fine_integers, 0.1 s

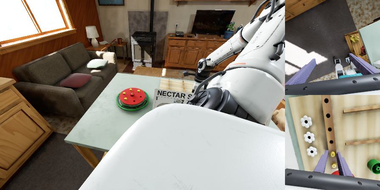R 67 -672 42, -1 0 -100, 1 -100 0, 32. L 464 177 409, 0 0 -100, 0 -100 0, 128. Base. Head -62 40. Camera 110 -75 526, 36 -68 -64, -88 -47 0
6688,-67175,4172,31394,173,-125,3226,46404,17665,40876,31411,3,14,12800,0,0,0,-10820,6973

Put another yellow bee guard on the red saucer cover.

6678,-67182,4179,31383,185,-128,26,46400,17665,40878,31411,3,15,12800,-5,0,2,-10810,6969
